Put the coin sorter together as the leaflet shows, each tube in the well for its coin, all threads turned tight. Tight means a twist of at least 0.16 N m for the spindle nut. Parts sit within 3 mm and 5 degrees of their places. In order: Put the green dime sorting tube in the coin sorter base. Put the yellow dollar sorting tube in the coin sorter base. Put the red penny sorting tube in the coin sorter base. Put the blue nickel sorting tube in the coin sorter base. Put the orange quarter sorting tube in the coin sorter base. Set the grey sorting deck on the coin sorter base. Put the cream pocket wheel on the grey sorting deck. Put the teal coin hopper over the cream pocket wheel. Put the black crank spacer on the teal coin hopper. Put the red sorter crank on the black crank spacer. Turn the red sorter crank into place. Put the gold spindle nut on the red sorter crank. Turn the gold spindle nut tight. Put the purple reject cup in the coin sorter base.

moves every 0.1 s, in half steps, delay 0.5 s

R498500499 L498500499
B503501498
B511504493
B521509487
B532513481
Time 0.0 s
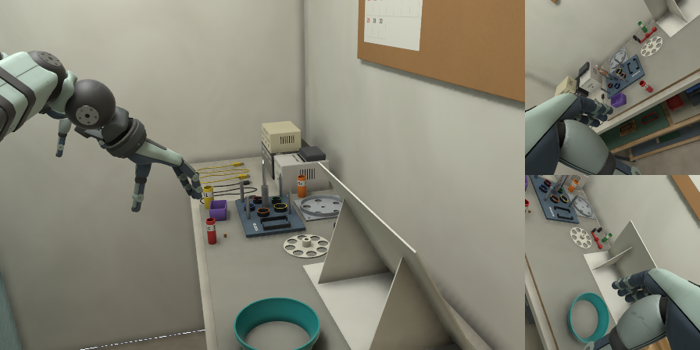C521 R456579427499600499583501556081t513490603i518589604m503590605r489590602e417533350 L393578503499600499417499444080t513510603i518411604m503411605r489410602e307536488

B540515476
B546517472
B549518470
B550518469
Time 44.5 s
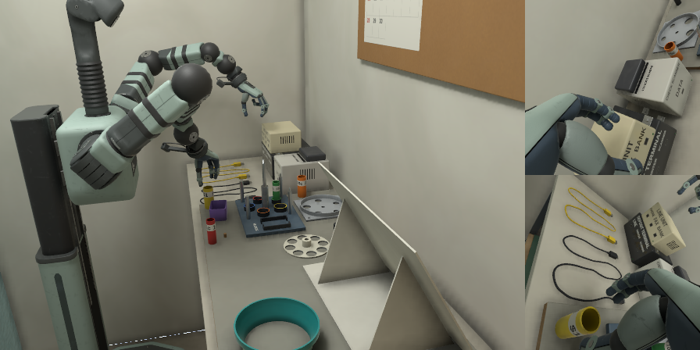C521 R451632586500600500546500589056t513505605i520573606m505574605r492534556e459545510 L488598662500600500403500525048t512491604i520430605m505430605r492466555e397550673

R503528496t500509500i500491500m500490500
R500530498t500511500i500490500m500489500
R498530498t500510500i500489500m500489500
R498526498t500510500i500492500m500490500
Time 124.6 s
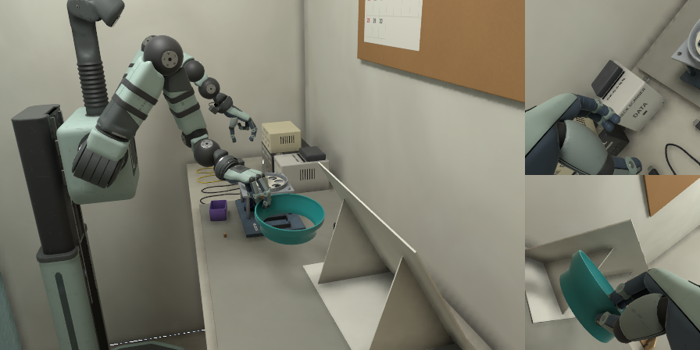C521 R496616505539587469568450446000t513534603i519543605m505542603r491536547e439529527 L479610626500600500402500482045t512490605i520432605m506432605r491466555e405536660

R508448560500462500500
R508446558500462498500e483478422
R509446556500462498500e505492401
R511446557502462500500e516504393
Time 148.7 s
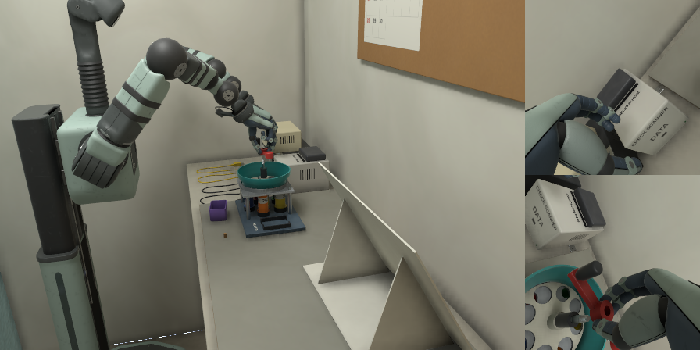C521 R496606574507598484590500543014t513527603i521555605m506552604r491536547e445531514 L496610629500600500402500483045t512490605i520432605m506432605r491466555e415539656

R493512491509500497500
R497508495
R498512500
R498520502
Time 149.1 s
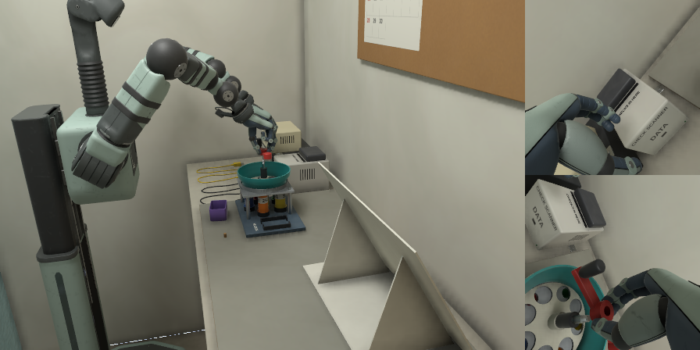C521 R496606574508599485590499543014t514527603i518555605m505551604r491536547e445531512 L496610629500600500402500483045t512490605i520432605m506432605r491466555e415539656

R498526500t501527487
R498526498
R498524498
R496524499
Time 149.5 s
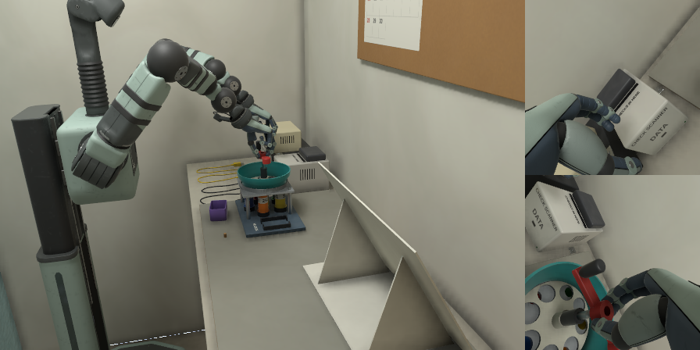C521 R495609572509599490590496543014t514527603i518555605m505551604r491536547e447532510 L496610629500600500402500483045t512490605i520432605m506432605r491466555e415539656

R496514499
hold
hold
Rt500514495i500490497m499493497 L494496521
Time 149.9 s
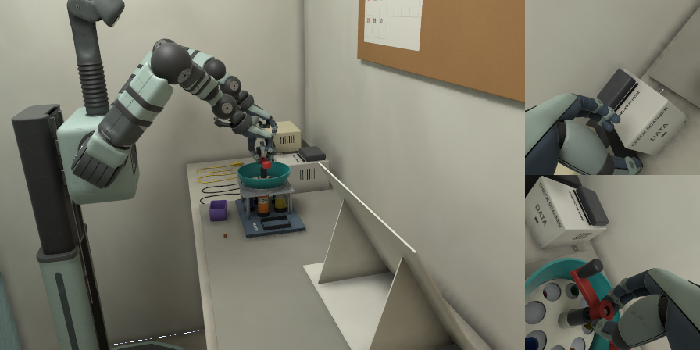C521 R495614572509599490590496543014t513527603i518555605m505551604r491536547e449534511 L496610629500600500402500483045t512490605i520432605m506432605r491466555e415539656

Rt500499500i500499500m500499500 L490492547
Ri500501500m500501500 L485490564
L484492568
Rt500500499i499501500m500501500 L489502555
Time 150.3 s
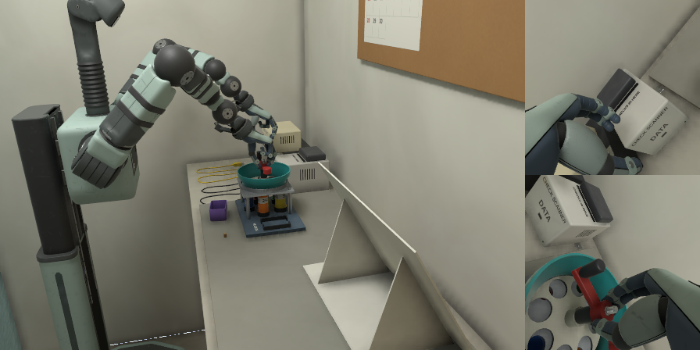C521 R495616572509599490590496543014t513527603i518555605m505551604r491536547e449534511 L496610629500600500402500483045t512490605i520432605m506432605r491466555e415539656

R498498500t500499500 L494512535
R498476502t500495500i499504500m501504500 L497510516
R496452510502500502500t500492501i501507500m501508500r500499504
R492444533509500508500m500508501
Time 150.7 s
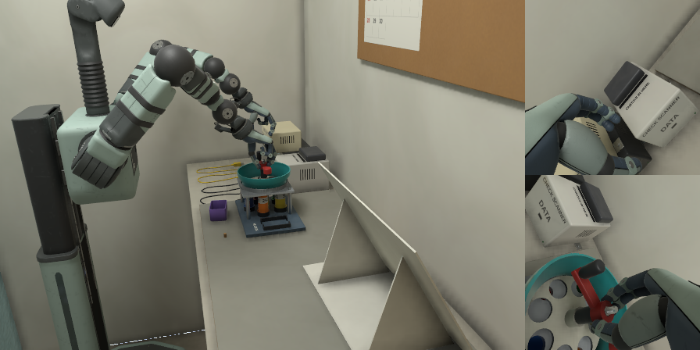C521 R495616572509599490590496543018t513525604i519557605m505553604r491536547e449534511 L494609641500600500402500483045t512490605i520432605m506432605r491466555e409541663

R488454557514500513500i502502500m500505501r500499505
R490480555514500511500i501499500r500499504e509510518
R494502537511500508500r500499504
R497506518 L498500498
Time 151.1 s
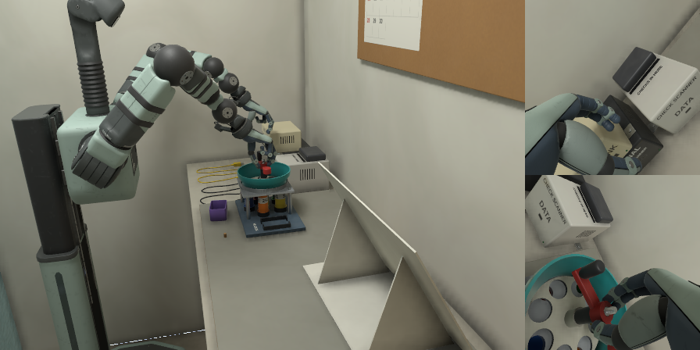C521 R495613573509599490590496543023t513522603i518560605m506556604r491536547e447532511 L493610646500600500401500483045t512490605i520432605m506432605r491466555e407543665

Ri500499500
hold
hold
R498510498t500501500i500498500m500498500
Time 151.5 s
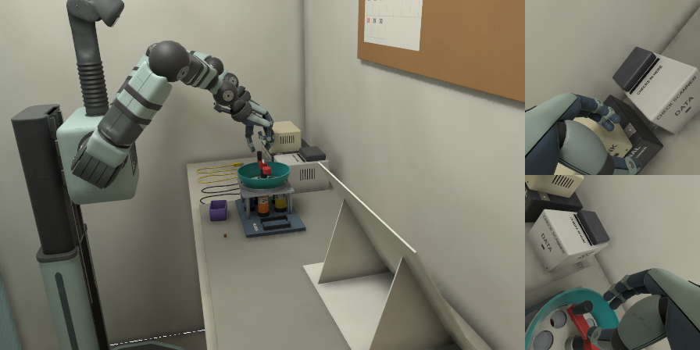C521 R493606585500600499591500542033t513517604i520563605m506562605r491534554e448533514 L493611646500600500402500483045t512490605i520432605m506432605r491466555e407543665

R498520498t500504500i500495500m500495500
R498526498500498500500t500508500i500495500m500492500
R498524500t500509500i500495500m500495500
R498514498t500503500i500495500m500495500
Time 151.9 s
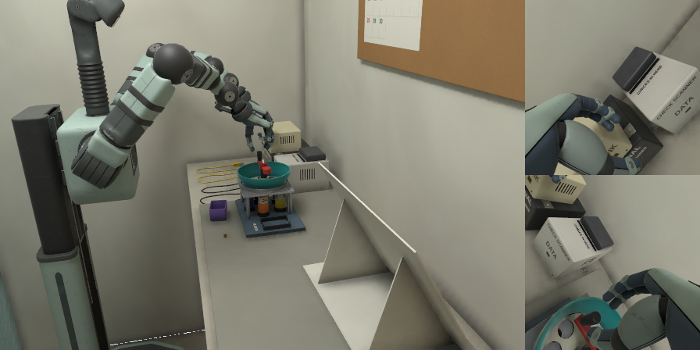C521 R493606585500600500591500542033t513516604i520562605m506562605r491534555e448534515 L493610646500600500402500483045t512490605i520432605m506432605r491466555e407543665

Rt500503500i500495500m500496500
R498500498t500499500i500499500m500499500
Rt500505499i500498499m499498499r500500499
Rt500501500i500499500m500499500r501500500
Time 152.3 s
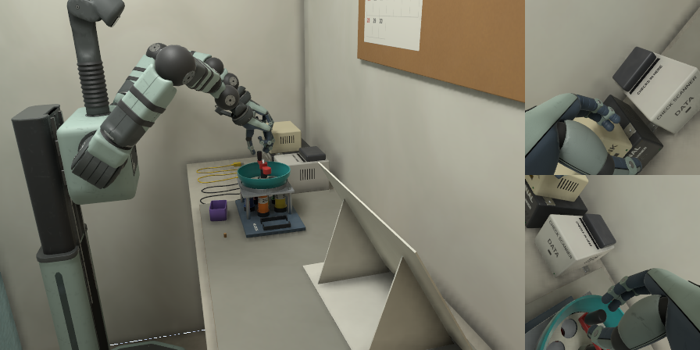C521 R493611585500600500590500543022t513522604i520557605m506556605r491534555e450535515 L493610646500600500402500483045t512490605i520432605m506432605r491466555e407543665

R496500497500498500500m500499500r500501500
R483500493500490500500t500504499i500497499m500497499r500500499
R470500485500482500500t500499500i500499500m499500500r500500501
R471500483500482500500t500503499i500498499m500498499r500499500
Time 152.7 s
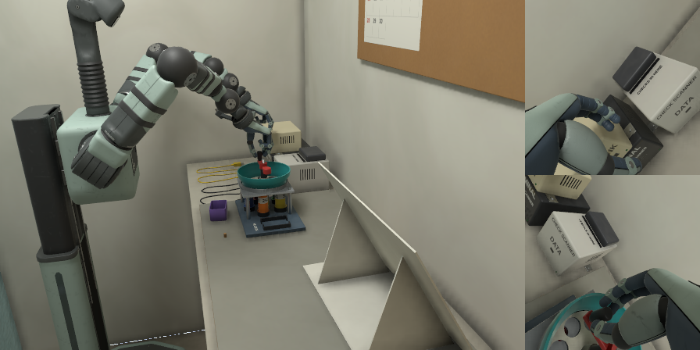C521 R493612585500600500590500543016t513525604i520553605m506553605r491534555e450535515 L493610646500600500402500483045t512490605i520432605m506432605r491466555e407543665

R476500484500486500500t501507498i499496499m500497499r500500498
R483500483500486500500t500505499i500498499m500498499
R485500483500486500500t500503500m500499500r500500497
R485500479500486500500i499498500r500500498
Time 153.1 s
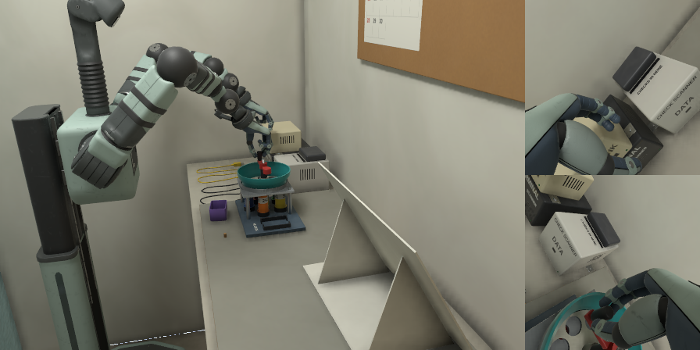C521 R490612584500600500587500549011t513527604i520551605m505551605r492534555e450535512 L493610646500600500402500483045t512490605i520432605m506432605r491466555e407543665

R486500477500486500500t501504499i499497499m500498499r500500498
R488500476500486500500i499496499r500500498
R492502474500484500500t502502500i500497500m500499500r500501498
R494502475500484500500i500498500r500501499
